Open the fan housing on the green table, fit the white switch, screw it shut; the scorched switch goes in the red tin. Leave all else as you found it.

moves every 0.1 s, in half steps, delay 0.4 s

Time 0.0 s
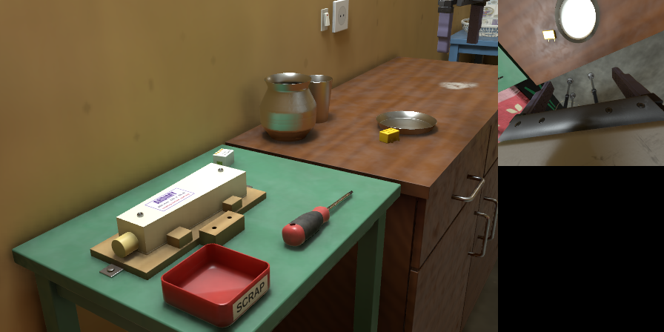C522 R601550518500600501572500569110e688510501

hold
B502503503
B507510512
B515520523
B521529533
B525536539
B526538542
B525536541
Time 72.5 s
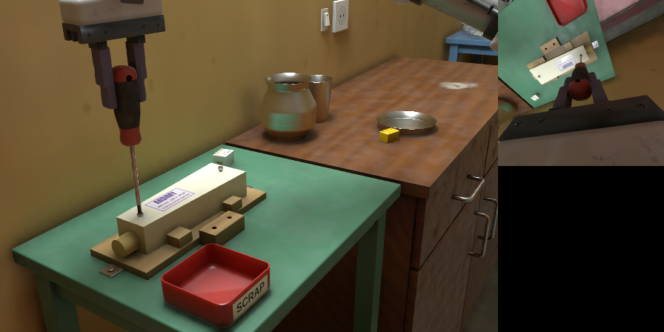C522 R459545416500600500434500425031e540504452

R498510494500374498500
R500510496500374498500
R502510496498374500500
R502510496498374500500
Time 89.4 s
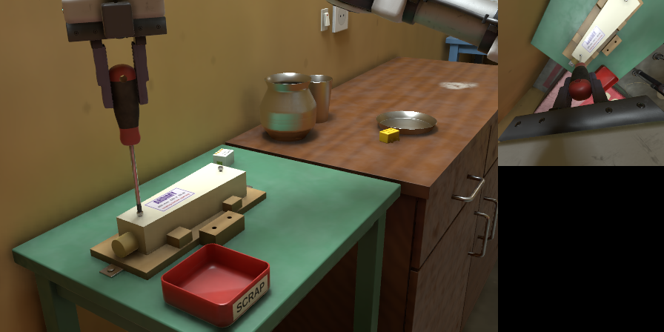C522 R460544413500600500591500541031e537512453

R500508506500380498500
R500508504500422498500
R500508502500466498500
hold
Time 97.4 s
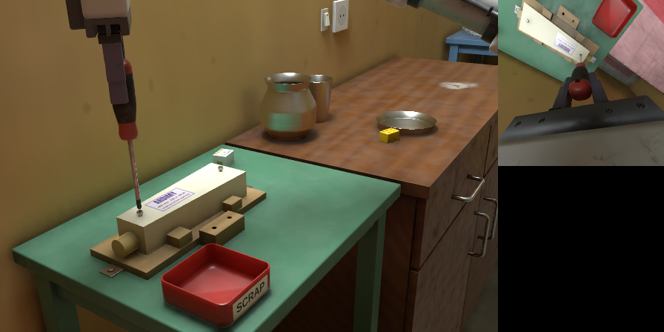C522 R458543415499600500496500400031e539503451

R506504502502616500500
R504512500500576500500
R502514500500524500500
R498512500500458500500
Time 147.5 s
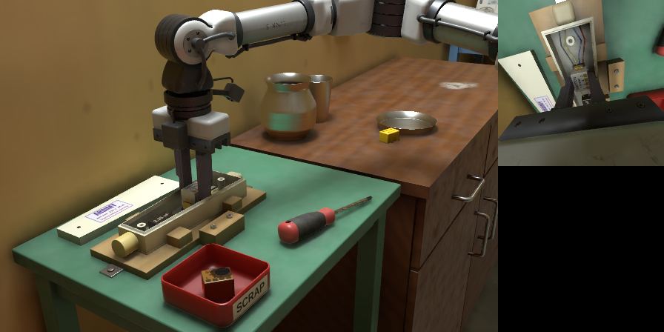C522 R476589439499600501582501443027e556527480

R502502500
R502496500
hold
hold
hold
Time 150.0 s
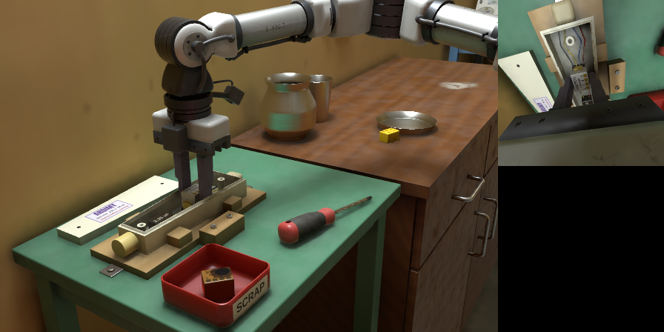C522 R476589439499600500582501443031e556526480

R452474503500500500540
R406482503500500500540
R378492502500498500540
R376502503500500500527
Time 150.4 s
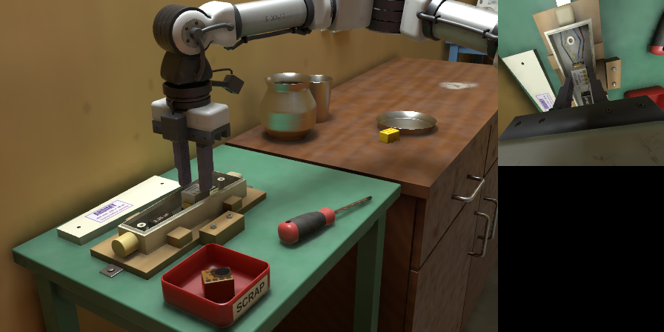C522 R476583439500600500582500443031e556523480

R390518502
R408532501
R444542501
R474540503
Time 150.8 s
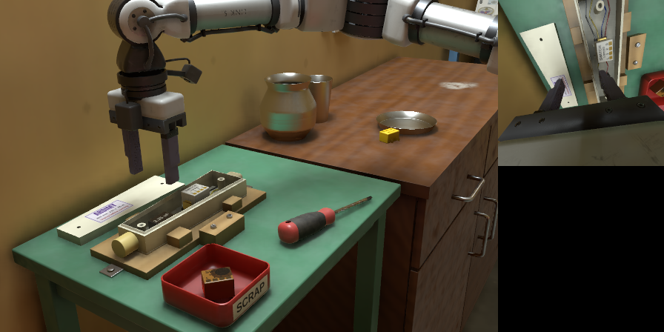C522 R458580439501600500582499443072e546524470

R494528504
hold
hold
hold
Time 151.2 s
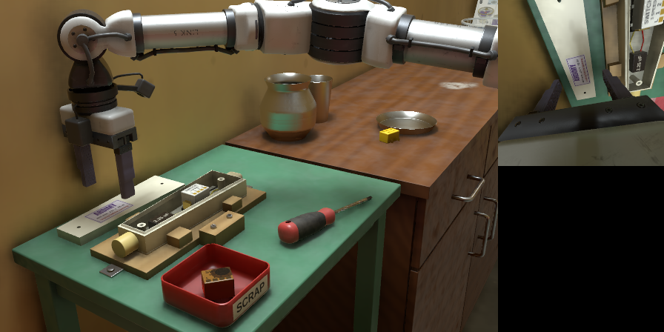C522 R442588439501600500582499443077e531531452

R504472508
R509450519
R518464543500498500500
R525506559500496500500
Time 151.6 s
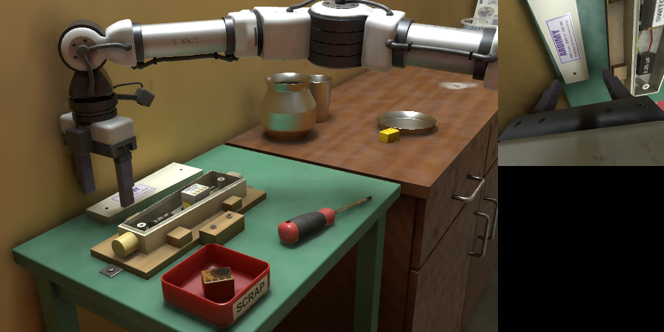C522 R442589440500600500582500443077e531532452

R520536547
R508542530
R501534514
hold
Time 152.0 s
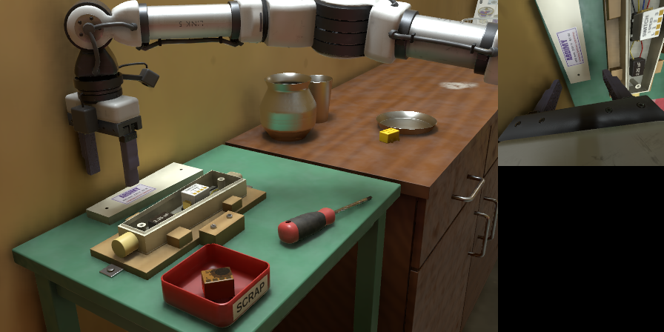C522 R445583446500600501583501444077e535529457

hold
hold
R499486510
R501468514
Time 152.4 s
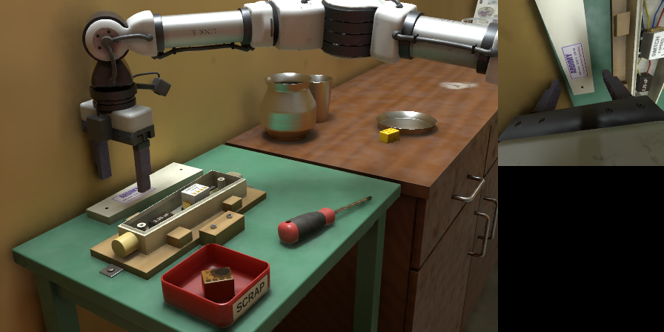C522 R447588449498600503583503444077e537530461

R505476528
R508496542496500496500
R506520542
R502534536496504496500
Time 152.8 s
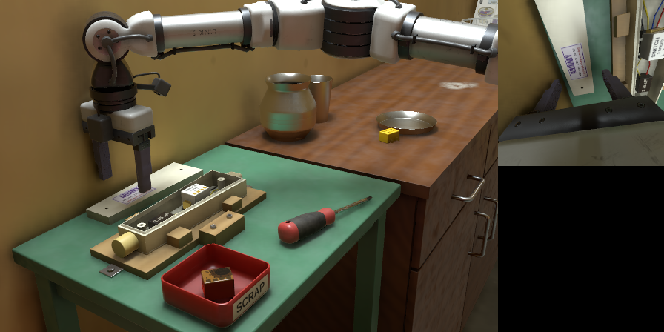C522 R447587449499600501583501444077e537530461

R500534530
hold
hold
hold
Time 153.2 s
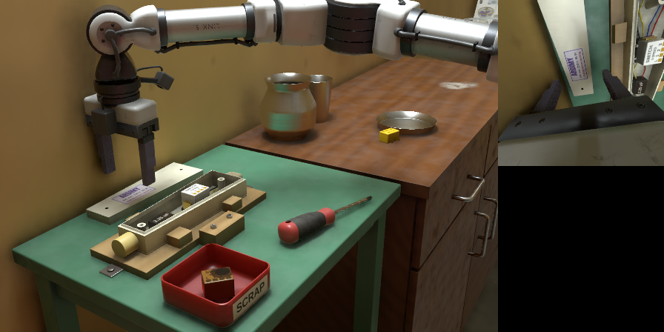C522 R449586452498600504584504446077e539529463

R499538528487502489500
R498556534
R496568536487504487500
R494564530
R495560526
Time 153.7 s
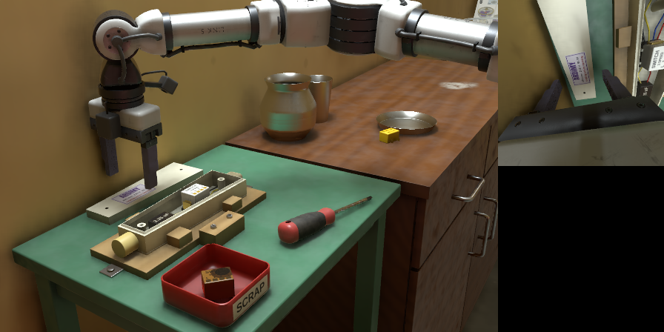C522 R449587453497600504583505445077e540530464

R493556524
R496508504498500498500
hold
hold
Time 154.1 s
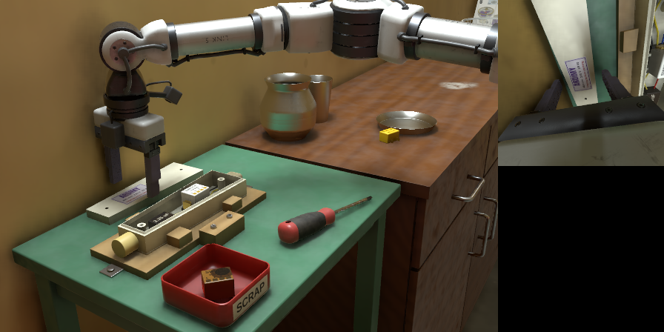C522 R449593454495600504582506444075e541533466

hold
R494506506
hold
R496510502498498502500
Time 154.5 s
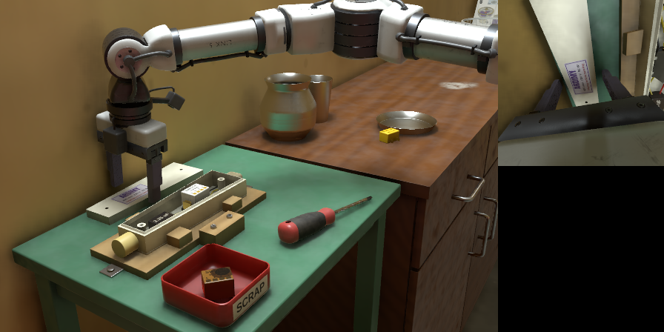C522 R449594454494600506582509443076e541532467

R498510500498498504500
hold
hold
R498504500498498500500
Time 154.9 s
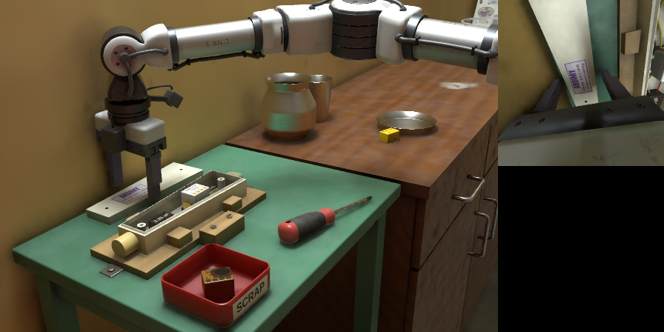C522 R450593454495600505582507443076e541532466

hold
hold
R498506500
R498510500
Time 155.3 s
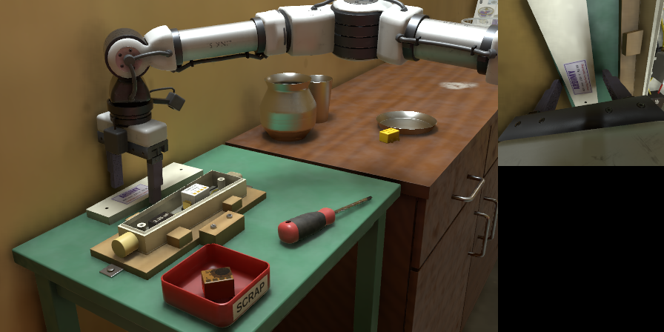C522 R450594454493600504582508444077e542532468

R498514500
R498516500
R498516500498500498500
R500514498498500496500
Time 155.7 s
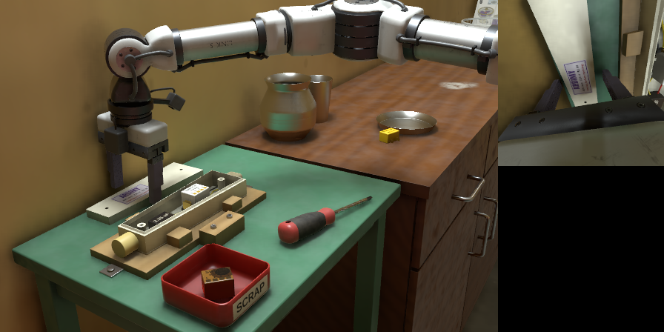C522 R450594454493600504583508444077e542532468

R502510496496500496500
R506506494496500494497
R508504492494500494500
R508502492494500492500
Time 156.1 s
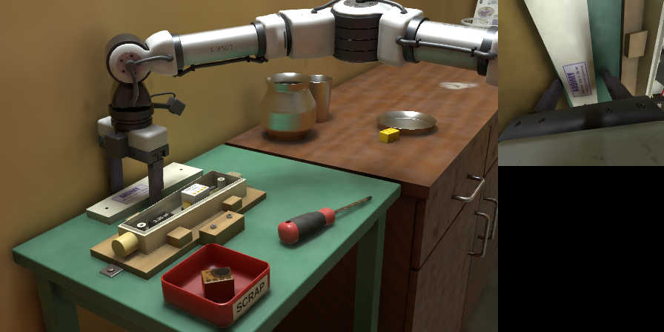C522 R450597454494600503583507444077e542534467

R508502494494500492500
R506502496496500494500
hold
R500500498
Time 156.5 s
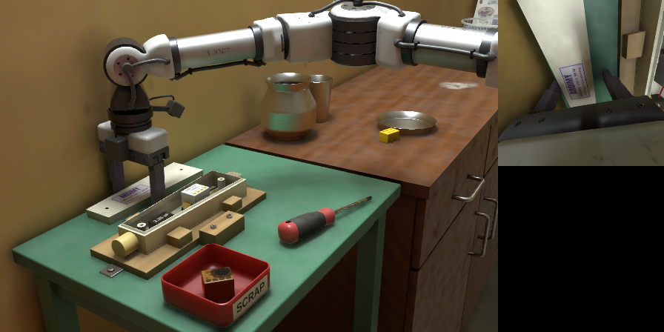C522 R451598453497600501583503444078e541535467

hold
hold
hold
R502498500502500500500
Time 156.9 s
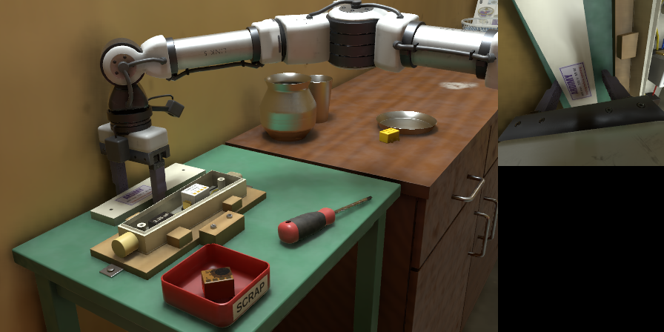C522 R452598452501600498583498444074e540535466

R504496500502500502500
R504496500502500502500
hold
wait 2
R500500500500500500460
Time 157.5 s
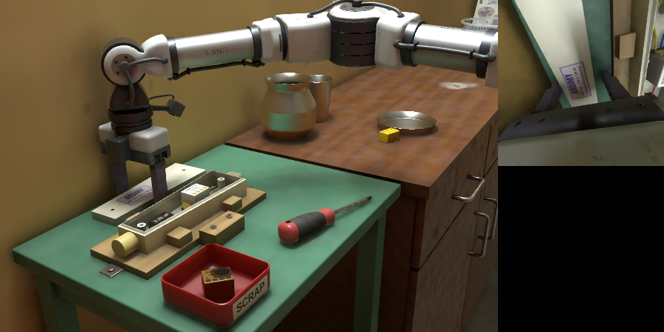C522 R452597452500600499583500444074e541535467

R500500500500500500460
R500500500500500500460
hold
R500500500500500500460
R500500500500500500490
R500500500500500500490
R500500500500500500490
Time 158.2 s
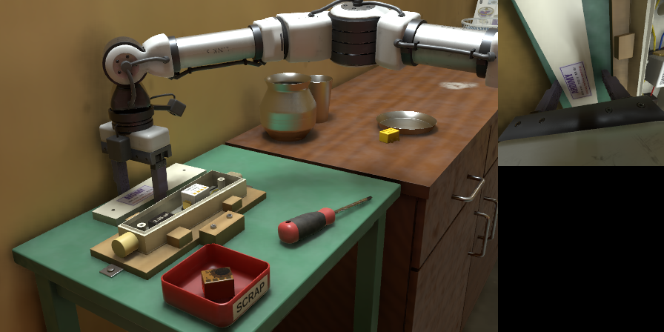C522 R452597452500600500583500444070e541534467

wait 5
R500472500
R502444498
R511418483500502500500
R524420461500504500500
R540444434500506500500
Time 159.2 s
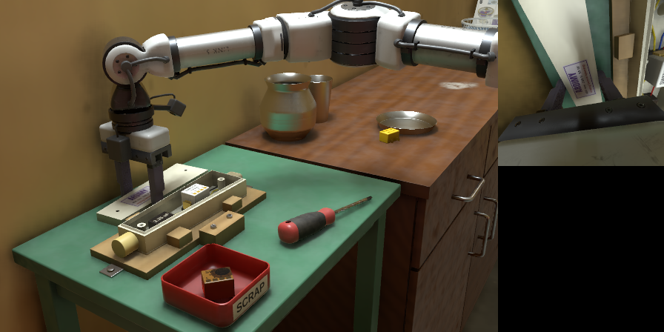C522 R452597452500600500583499444059e541534467

R555478415500508498500
R559500405500510498500
R555506411500508498500
R539512440500506500500
